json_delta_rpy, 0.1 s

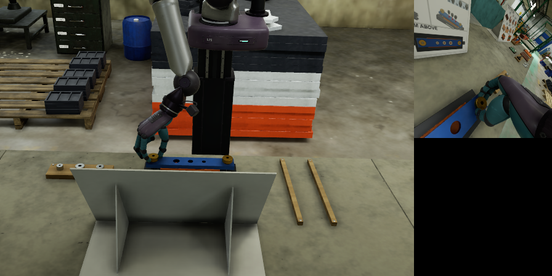R 535 -194 72, 1 1 -100, 44 -90 0, 24, tips 14 26 124, 23 65 125, 6 66 124, -10 43 55, -22 41 51. Base. Camera 1648 -76 771, -87 3 -49, 1 100 4

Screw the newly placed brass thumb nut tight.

{"arm": {"position": {"x": 0.4, "y": 0.2, "z": -0.5}, "rotation": {"roll": 0.1, "pitch": 0.0, "yaw": -12.9}, "grip": 0.10}}
